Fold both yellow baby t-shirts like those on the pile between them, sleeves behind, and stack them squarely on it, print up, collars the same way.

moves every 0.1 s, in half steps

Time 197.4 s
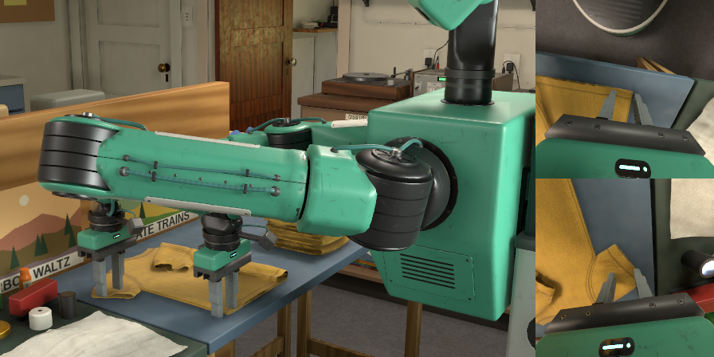C515 R423650582500600499445499417033e511583612 L479650559503600504444505417031e438559482

R506504507
R505504505500500500496 L502504501500500500495
R506504507 L505504503
R506504507500500500496 L505504505500500500493
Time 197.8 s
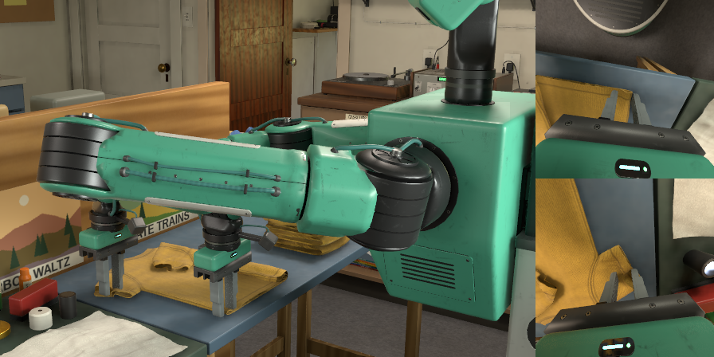C515 R424650583500600499445499417025e511583613 L479650559503600505444506417026e438559482

R506504507 L505504505
R506504507500500500496 L505504505498500500495
R506504507 L505502505
R506504507500500500496 L505504503500500500497
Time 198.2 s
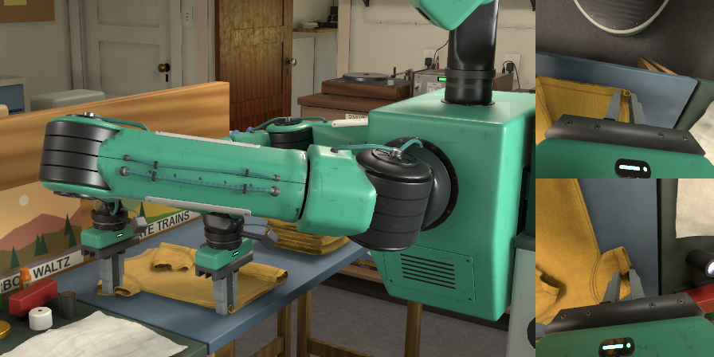C515 R424650584499600499445499417017e512583614 L480650560503600504444505417017e438559483

R506504507 L505504505
R506504507502502500496 L505502503500500500496
R508504506 L505502505
R508504506500500500497 L505504505498500500497
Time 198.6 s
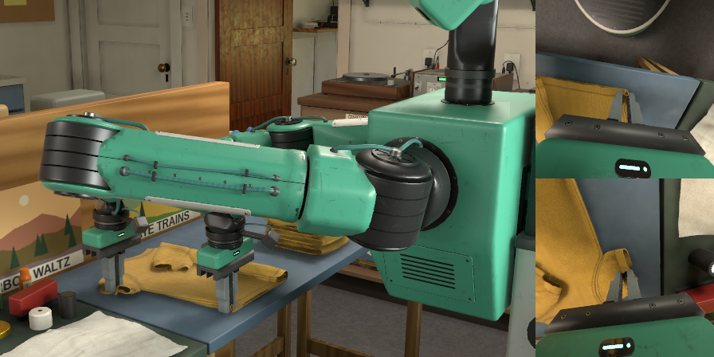C515 R425650585499600500444500417010e512583616 L480650561503600505444506417010e438559484

R506504507 L505504505
R506504507 L505502503
hold
hold
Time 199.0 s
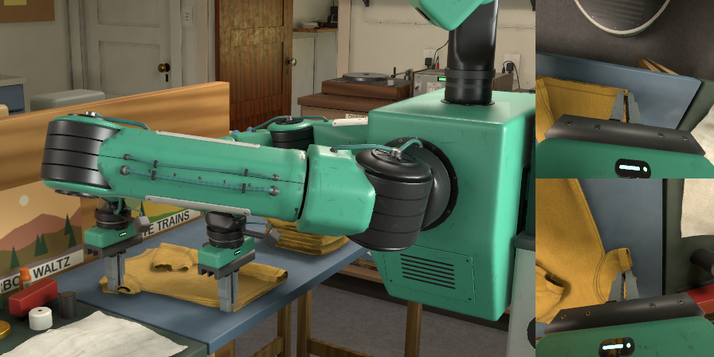C515 R425650585499600499445499417005e512583617 L480650561503600504444505417006e438559485

hold
L502504501
hold
hold
L504502501
R503504503
L502504501
hold
hold
L502502501
hold
hold
L502504501
hold
hold
hold
L502502501
hold
hold
hold
L502504500
R503506503
hold
R503504503 L502502501
hold
L502504501
hold
hold
hold
L502502500
hold
L502504501
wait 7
L502502500
hold
L502504501
hold
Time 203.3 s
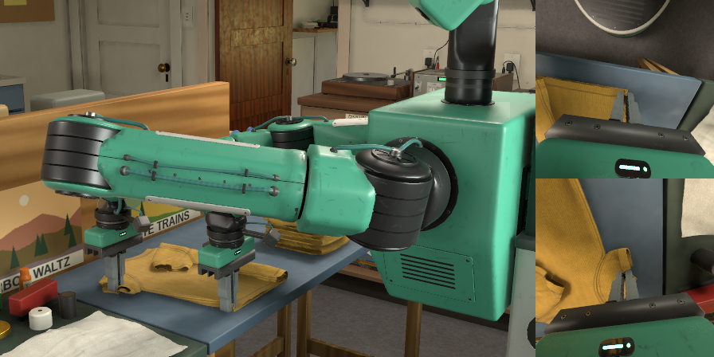C515 R425650585499600499445499417005e512583617 L481650562503600504444505417006e438560485

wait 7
L502502501
hold
hold
R503498503498502500500 L502500500499500502500
R505490505496502501500 L502498501495498505500
R505484505495500503500 L504496501494498508500
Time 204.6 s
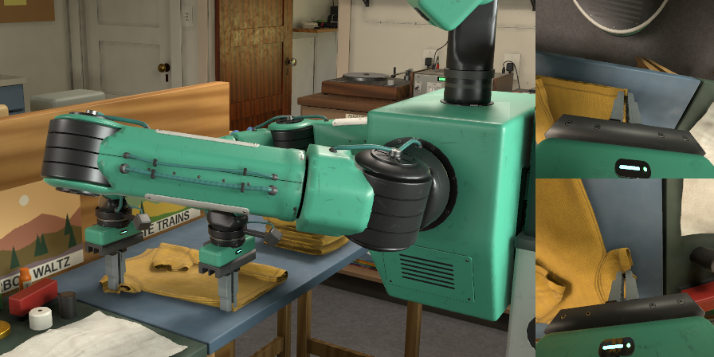C515 R426649586499600497444497417005e513583618 L480650562501600502444502417005e439559487

R506478507493500506500 L505492503492500508500
R509474510492500508500 L507490503489500507495
R511472512490500509500 L507490504489500507500
R514472515487500507500 L505490505490500509500
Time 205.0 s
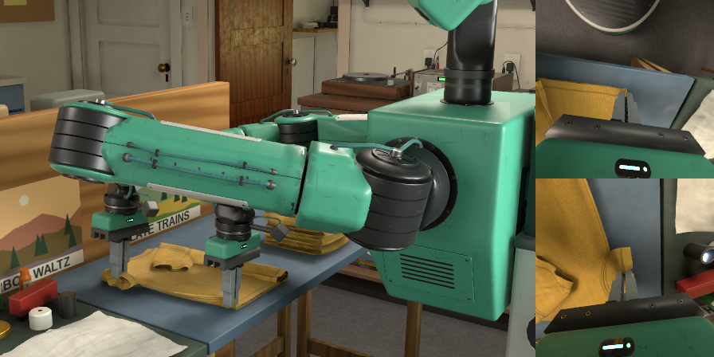C515 R427644588494599492444490418005e516581627 L481648562497600495444494417002e439556493

R517472519487500507500 L506490507488500509500
R518474525487500507500 L508490508488500509500
R521474528488500509500 L510488510488500509500
R524476531488500509500 L511490512486500509500
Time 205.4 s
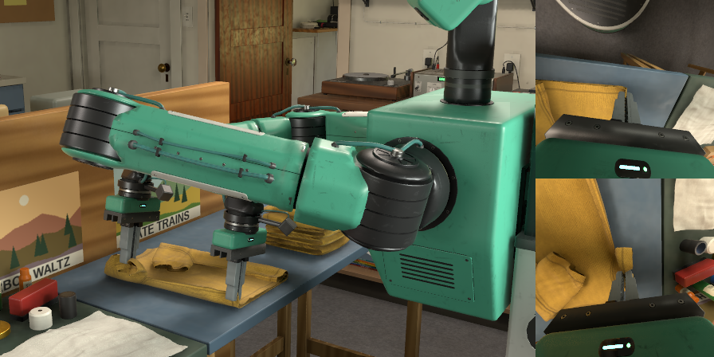C515 R431638593487597482446478419005e522581638 L483646564489598485445481418002e441553502

R527478535488500509500 L509490512486500511500
R527484539485500508500 L511492512486500511500
R527486539485500508500 L511492514486500509500
R527492539486500509500 L511494514484500510500
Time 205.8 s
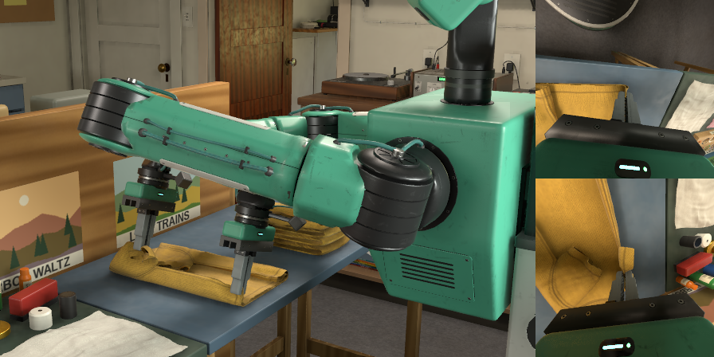C515 R436635601482595473447467422005e531583651 L484645567483595475447470421002e445551514

R527494539486500509500 L511494514484500512500
R527500539486500509500 L511496512486500511500e525492554
R527504535488500509500 L509498512488500509500
R524510531488500509500 L509500510486500509500
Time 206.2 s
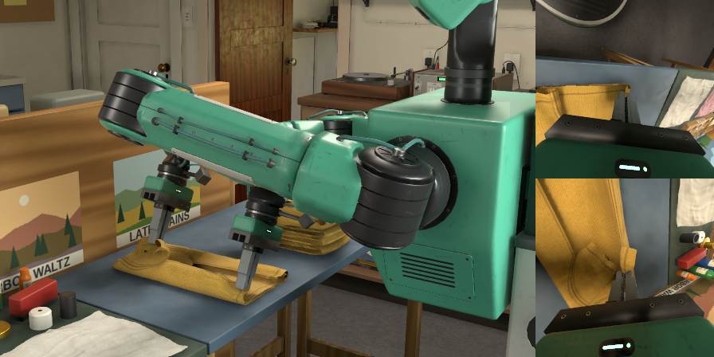C515 R441635609475590464450456426005e542587661 L486644570476591465450458425002e450550525

R521512528487500507500 L510502508486500509500
R518514525487500507500 L508502508488500509500
R517516519488500509500 L506502507488500509500
R512518516490500509500 L505502503490500509500
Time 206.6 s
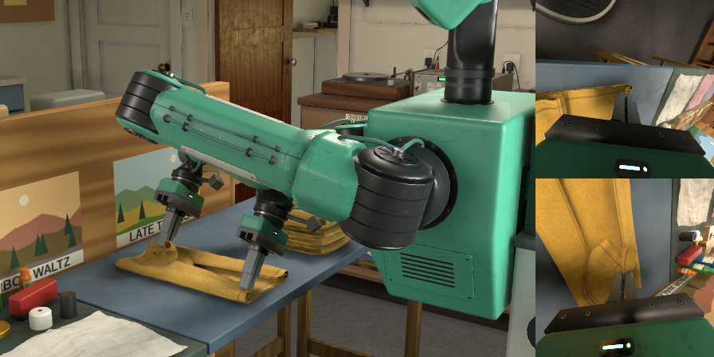C515 R445638615470584455453446430005e550594666 L488645572470585456453447430002e455551535

R509520512489500507500 L505504503490500509500
R507520504489500507500 L504504501489500507500
R505518505491500506500 L502506500491500506500
R502516501493500506500 L501504498493500506500
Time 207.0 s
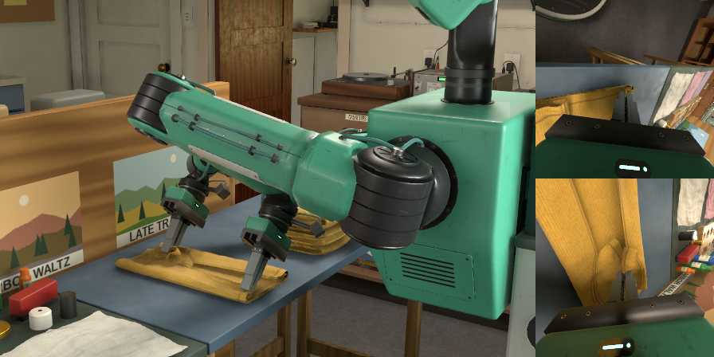C515 R447643617466579449456439435005e555599667 L488646573466579449456439434002e458552540

R502512500495500503500 L502504500493500506500
R502506500
hold
hold
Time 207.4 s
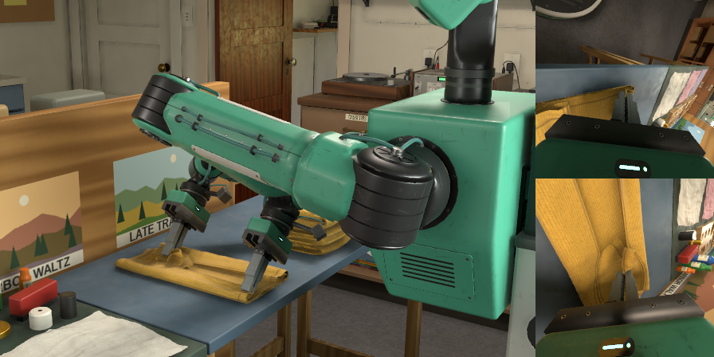C515 R447645618465577447457436436005e556602667 L488647573464577447457436436002e460553543

hold
hold
R499498496 L499498496
R499498494
L499498496
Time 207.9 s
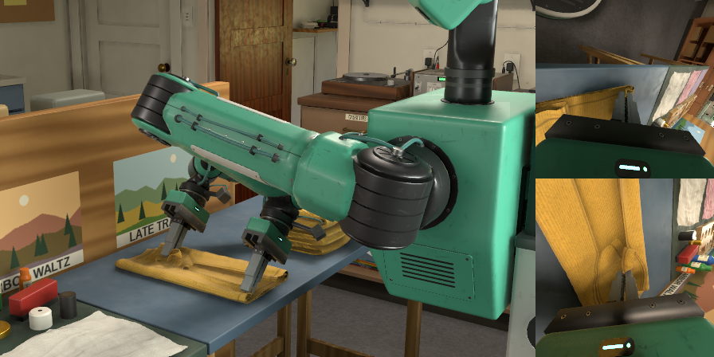C515 R447645617465577447457436436005e556602667 L488646573464577447457436436002e460553542

hold
hold
R504498501
R507498504500500502500 L501498498501498498500
R507498504502500500500 L502496500503498497500
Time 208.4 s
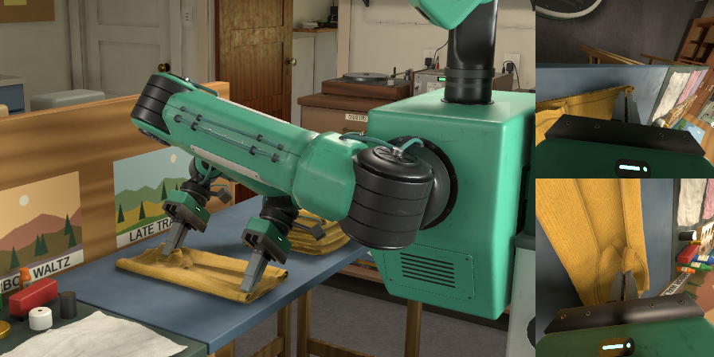C515 R447645618464577447457436436005e557602668 L488646573465577447457436436002e459553542

R505498505505500497508 L502496500505500497510
R502496501509500494500 L502496500509500494500
R502494500511500493505 L504496501511500493504
R502494500514500491500 L502496501514500491500
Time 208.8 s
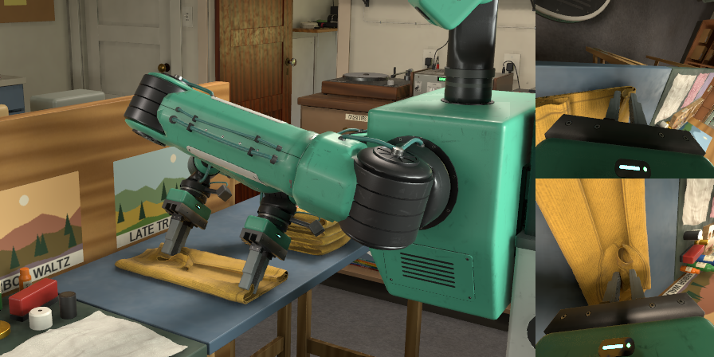C515 R448644619467580451455440433018e555599668 L488646573467581451455441433016e457552539

R504496499518500488505 L502496501518500488503
R501496498520500487500 L502496501520500487500
R502498500522500487508 L505498503520500487505e479494464
R505498503523500484500 L505500503523500484500
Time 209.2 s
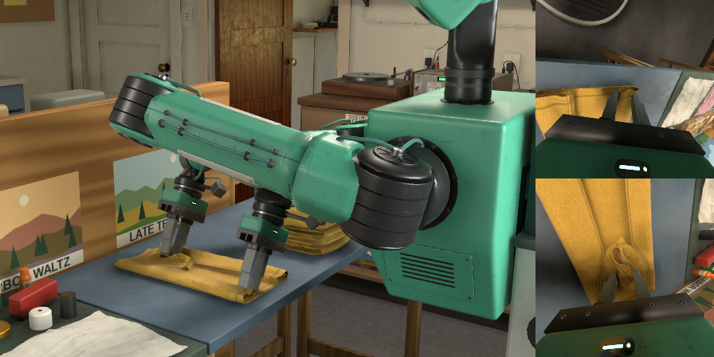C515 R448644619475590464450456426031e550593666 L489645574476590464450456425024e453551531

R505498503525500484508 L505500503525500482505
R505500503527500482500 L503500503525500482500
R505500503527500482505 L505500505527502482500
R506500507525500484500 L505500505525502484500
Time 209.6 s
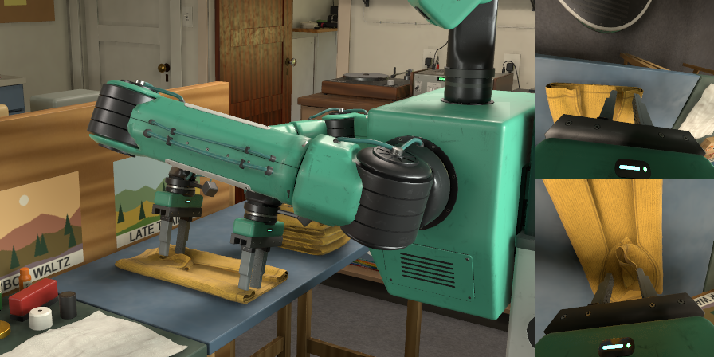C515 R449644620488598482445478419044e542586662 L490646575488598482446478419029e446553518

R508502508522500487500 L505500505520500487500
R508500508514500491500 L505500505514500491500
R509500510509500494500 L505500505508500492503
R511500512507500496500 L507500504507500494500
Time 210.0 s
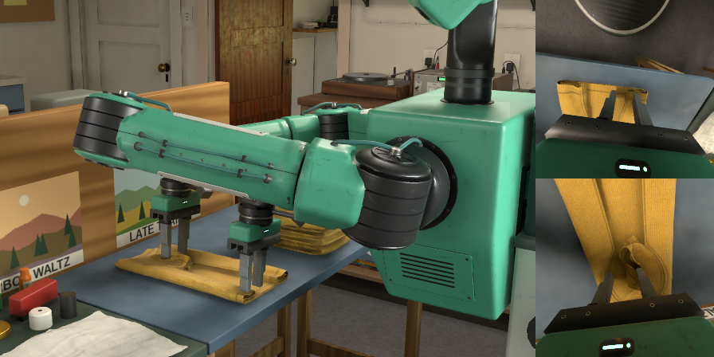C515 R450645622495600493444492417044e539582659 L491646576496600494444492417033e443556511

R513500511505500497500 L505498505505500497500
R513500513505500497500 L505498505505500497500
R516500515505500497500 L506498507
R518500516503500497500 L505498505503500497500
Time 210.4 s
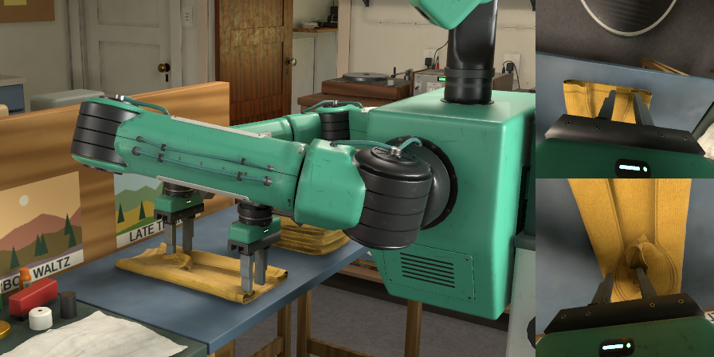C515 R453645625498600498444497417044e540581660 L491646578498600497444497417032e443557510

R521500520 L507498504503500497500
R521500522501500498500 L507500504
R521500522503500497500 L506500507502500500500
R521500522 L506498507
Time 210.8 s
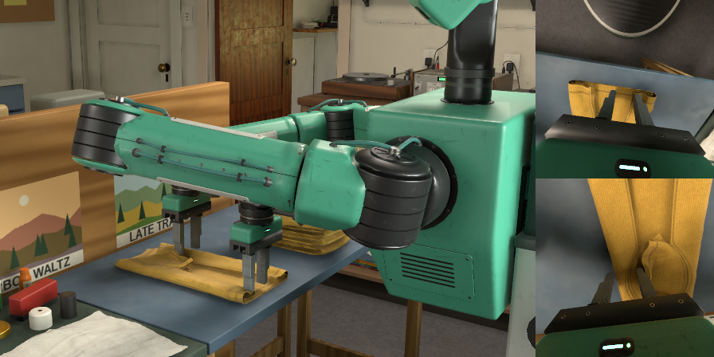C515 R456646629499600499444499417044e543581663 L492646579500600499444499417032e443558510

R521500520 L505498505502500500500
R515500513 L505498503
hold
hold
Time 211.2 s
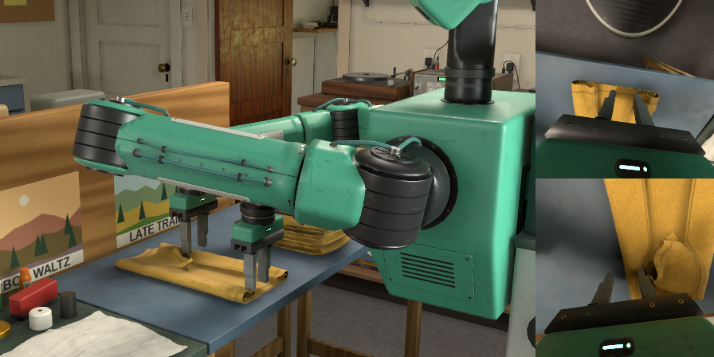C515 R460646633500600500444500417044e546581665 L493646580500600500444500417032e443558511

hold
R504486499500508500500 L501492498500502500500
R508474500502514500500 L501484498500504500500
R511466502502520500500 L501478498500506500500
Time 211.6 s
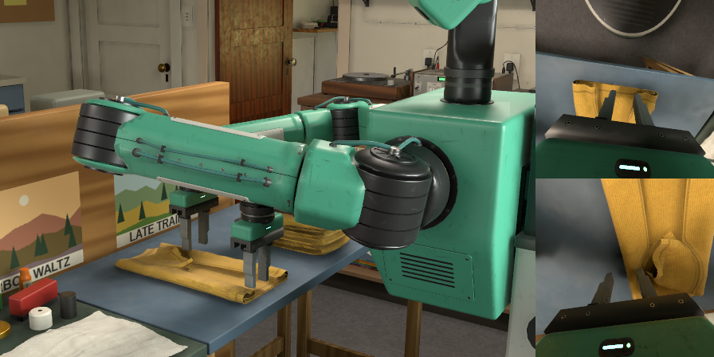C515 R461644633500600500440500420044e547580666 L493645580500600500443500418032e443557510

R511464502500524500497 L500476498500506500500e501482494
R513464501500526500500 L499478496500508500500
R516466500500530500500 L499478496500510500500
R516470500500536500500 L499482496500512500500
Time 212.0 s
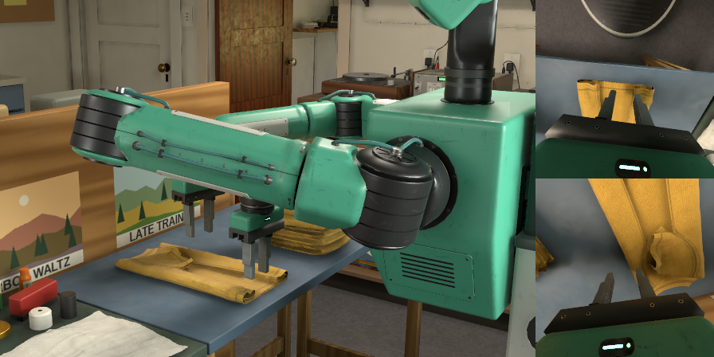C515 R463637633500600500425500434041e549576668 L493640580500600500438500421032e443554509

R518474498500540500500 L499486494500514500500
R519482494500544500500 L499490494500518500500
R522486491500550500497 L496494493500524500500
R526488490500560500500e514492509 L496496493500532500500e499504494
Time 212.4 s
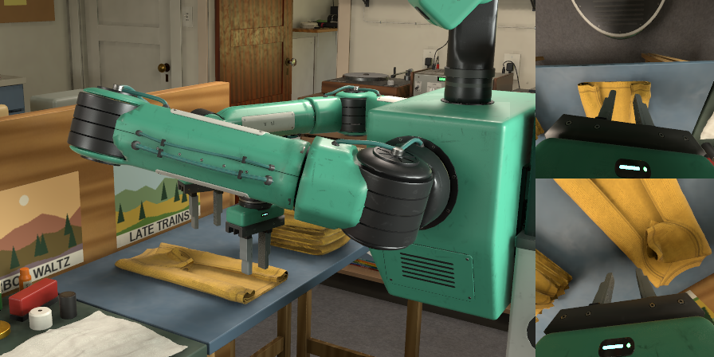C515 R467632633500600500407500463038e552575670 L492638579501600500428501431032e442553507

R532488486498568500500e519492512 L494496491502538500500e497504486
R537488483498574500500 L491496490504544499500e495504479
R541490480498580500500 L491496488504550499500
R544490477496588501500 L491496486504556499500
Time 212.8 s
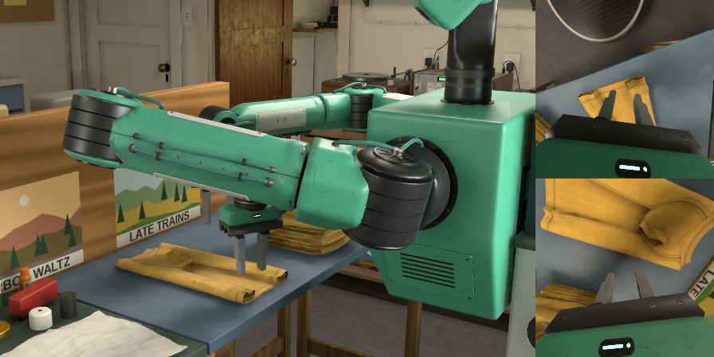C515 R475630629499600499401499517038e557573673 L490637577502600502409502458032e441554502

R546492475496592501497 L489498486504560499500
R548492475496596499500 L489498486504562501500
R547492473496598499500 L489498486504562501500e493504471
R547492473496598499500 L491498488504560501500e497502478
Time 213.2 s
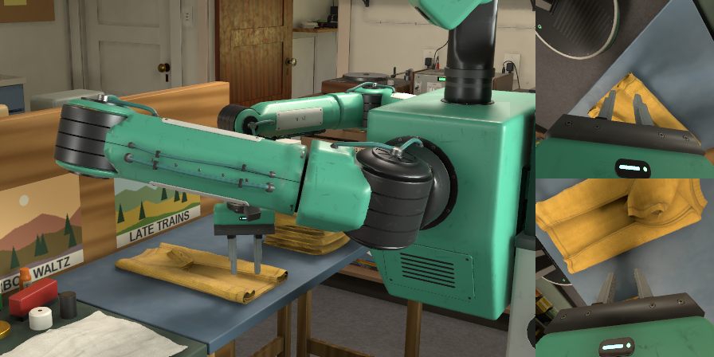C515 R485629624497600497437501578035e563573676 L488637574504600505400503503032e440555496

R545494473495598497500 L491496490504556501500e497502478
R542496476493596497500 L492498492504552501500
R538496477493592497500 L494498493505544503500
R534498478495588495500e514496507 L497498497503536503500
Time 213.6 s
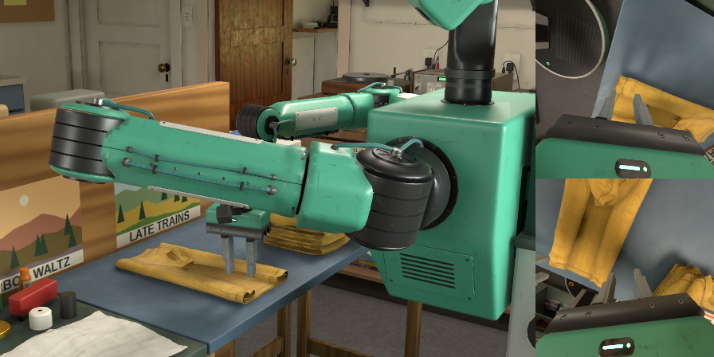C515 R493628619496600495495505600035e568574679 L486637572505600507407502538032e439556491

R530500479497586495500 L500498498502530501500
R524504478497586495500 L498500500500526502500
R521508475495586495500 L500502500500522502500
R520512471495584497500 L500504502500520502500
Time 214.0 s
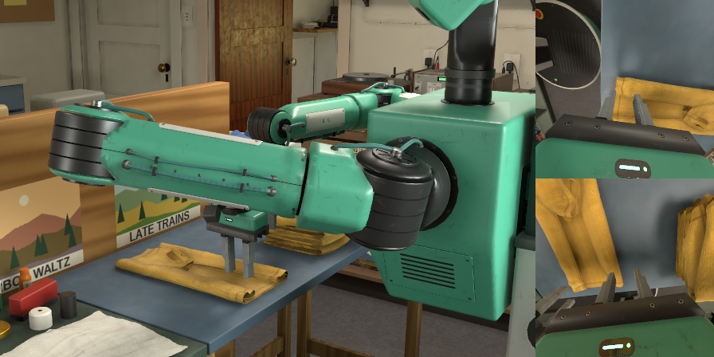C515 R499629614496600494563508577035e569574679 L485637572505600507419500559032e439557491

R518514469497584497500 L500504500502520501500
R513516468497580495500 L500504500502520501500
R511518469495576495500 L500504500500516502500
R510518473495568497500e491510496 L500504502500514502500
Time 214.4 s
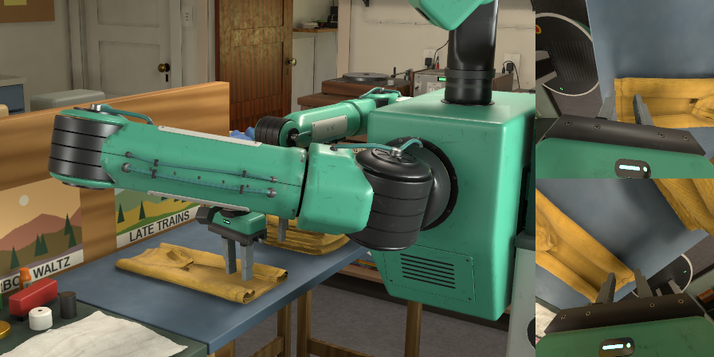C515 R502633607495600493596507527035e567577678 L485638572505600507428498570032e439558491

R507516476497560497500 L502504501500512500500
R505514478497550497500 L502502500500508500500
R504516481497542497500 L500502500500506502500
R503514485498532499500 L500504500
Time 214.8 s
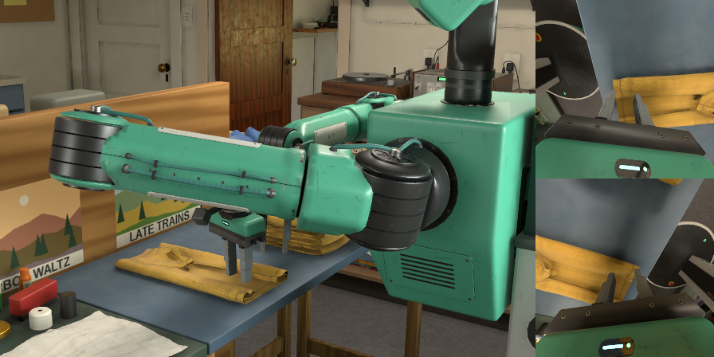C515 R503637603495600493599504488035e565579677 L485639573505600507434498575032e439559492

R499512488500524498500 L502504500500502500500e498498500
R500510490500518498500
R500508492500514500500 L502500500
R501508494500510500500 L502502500
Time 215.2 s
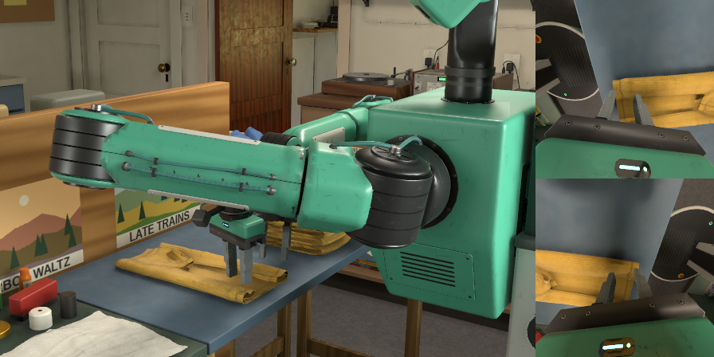C515 R503639600495600493596503473035e563581676 L485640573505600507434498575032e439558492

R499506494500508500500
R499506496 L500502498
R501506496500502500500
L502500500
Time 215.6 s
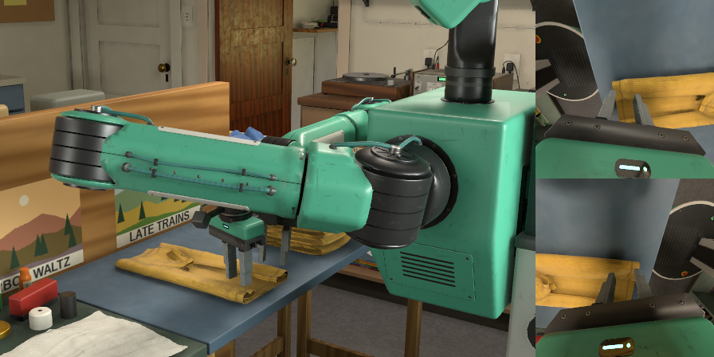C515 R502641600495600493595503469035e562582675 L485641573505600507434498575032e439559492

hold
hold
hold
R502504500 L500504498
R502510500 L499512496
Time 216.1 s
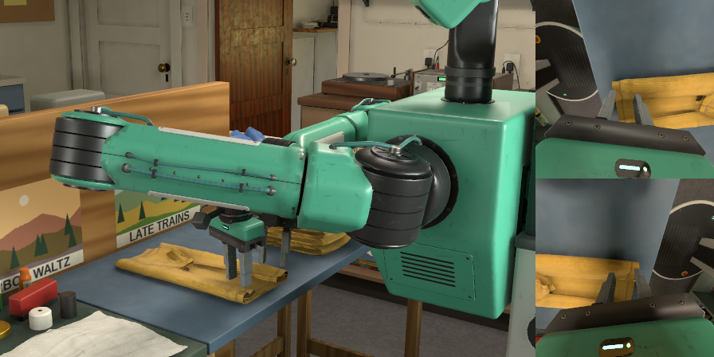C515 R502642600495600493595503469035e562582675 L485642573505600507434498575032e439559492

R502516500 L499518496
R502516500 L499520496
R502514500498502499500 L497518497
R502512500 L497514497
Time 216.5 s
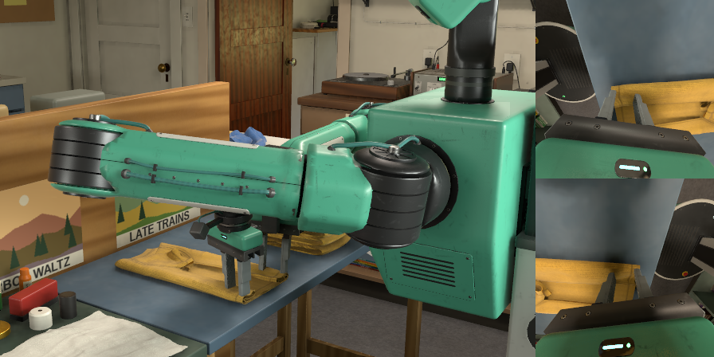C515 R502646600495600492595502469035e563585675 L484646572505600507434498575032e439562492

R501506498500500500500
hold
R502498500
hold
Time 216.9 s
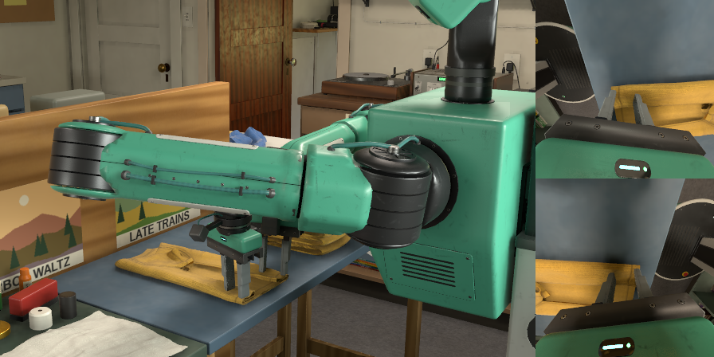C515 R502646600495600492595502469035e563585675 L484647572505600507434498575032e438562492

L502500500
hold
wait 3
R501500498 L502500500
R501504498 L502502500
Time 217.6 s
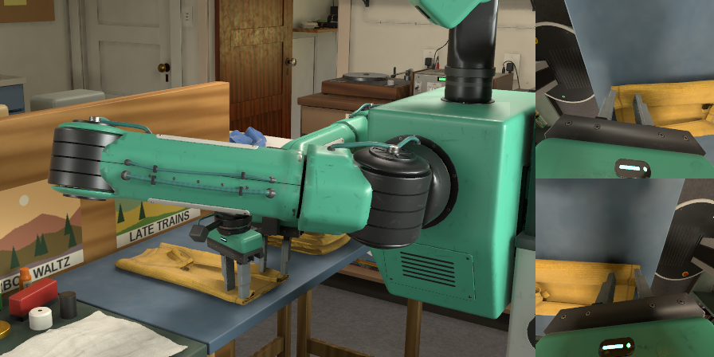C515 R503646600495600493595502469035e563585675 L484647572505600507434498575032e438563492

R501506498 L502504500
R500506500 L502504500
R500504500 L502504500
R501504498 L502504500
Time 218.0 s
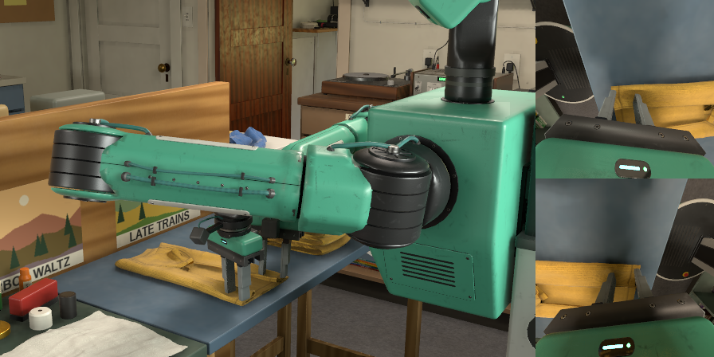C515 R502648600495600493595502469035e563586675 L484648572505600507434498575032e438563492

R501504498 L502504500
R501506498 L502504500
R502506500 L502506500
R502506500500500500494 L502506500502500500497
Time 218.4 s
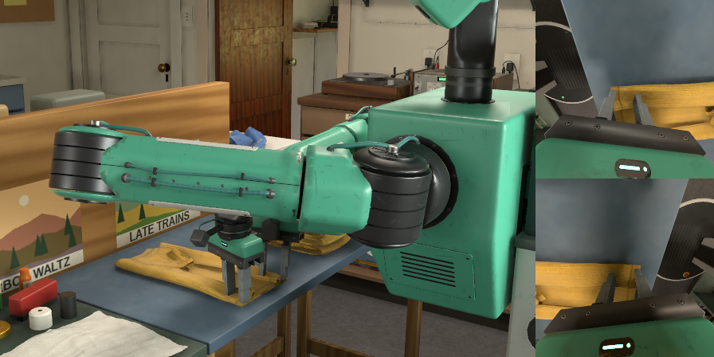C515 R502649599495600493595502469035e563587675 L484649572505600507434498575032e438564493

R500506500 L500504500
R496504501500500500496 L497504503500500500495
R494504501 L497504505
R494504501500500500496 L497504505500500500496
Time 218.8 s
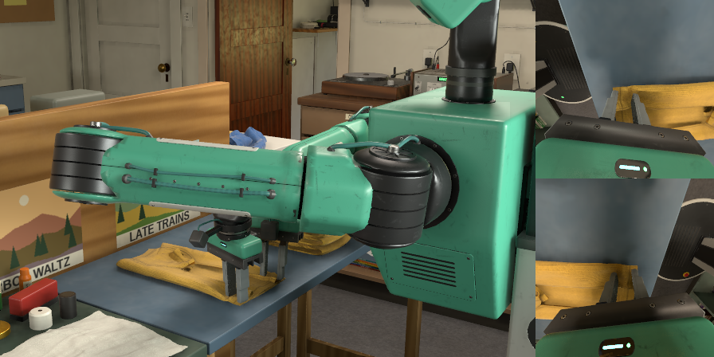C515 R502649600496600492595502469026e562587675 L484650573505600507434498575025e438564493

R496504501 L497504505
R496504501500500502495 L497504503500500502495
R496504501 L497504503
R496504501500500500496 L497504503500500500496
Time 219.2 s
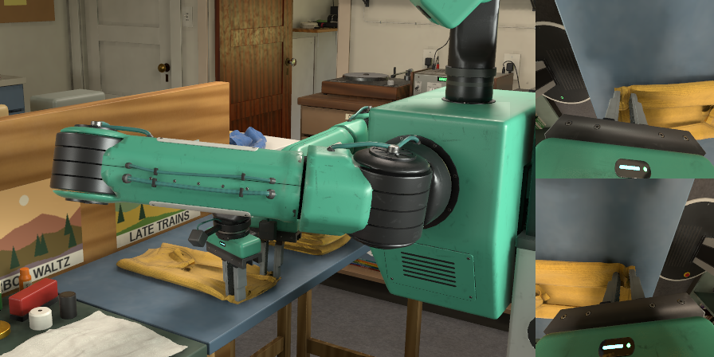C515 R501649600495600493595502469017e562587674 L483650573505600507435498576017e438564494

R494504501 L497506505
R494504501500500500496 L497504503500500500495
R497504503 L497504503
R497504503500502500497 L497506503500498500497
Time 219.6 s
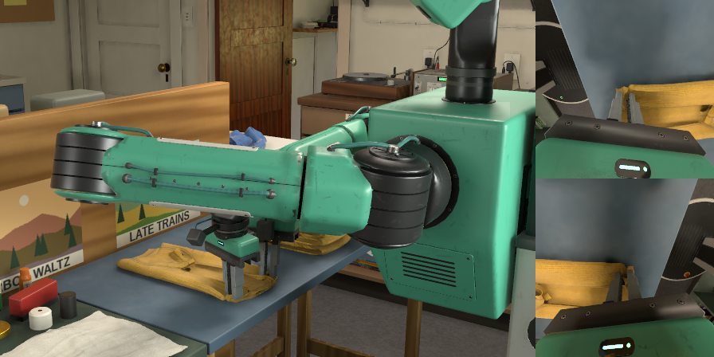C515 R500649600496600492595502469010e562587674 L482650574505600507435498576010e439565494

L497504503
R496504501 L497504503
R496504501
L499506502
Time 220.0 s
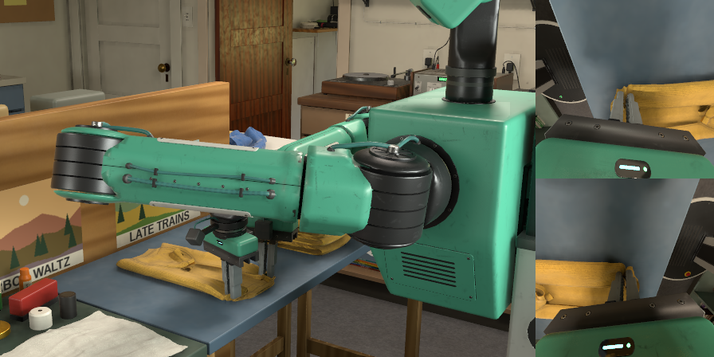C515 R499649600496600492595502468006e561587674 L482649575505600507434498575006e439565494

hold
L500504500
hold
hold
hold
L500506500
hold
hold
hold
hold
R498506500 L500504500
hold
R500504500
L500506500
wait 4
L500504498
hold
L500506500
hold
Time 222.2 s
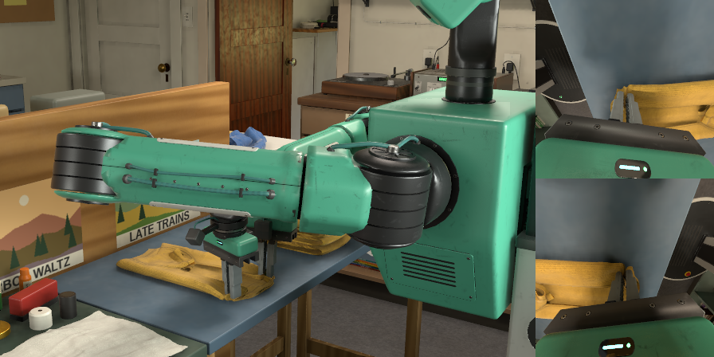C515 R499649600496600492595502468006e561587674 L482649575505600507434498575006e439565494

hold
hold
hold
hold
hold
hold
hold
hold
hold
R500506500 L500504500
hold
R500504500
L500506498
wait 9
R500506500
hold
R500504500
hold
hold
hold
hold
R499494502500500502500 L498496500
R497484503 L496484501
R495476503500502502495 L495476503502498500500
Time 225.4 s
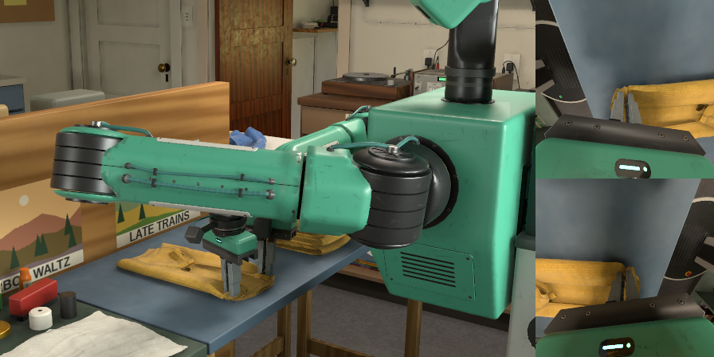C515 R498648601495600492595502468005e561586674 L481648575505600507434498575005e439564494

R495470503 L495470503502496500495
R493466506500504500500 L491466506500496500500
R489464507498504500500 L488466509500496500500
R486464509498504500500 L486466509
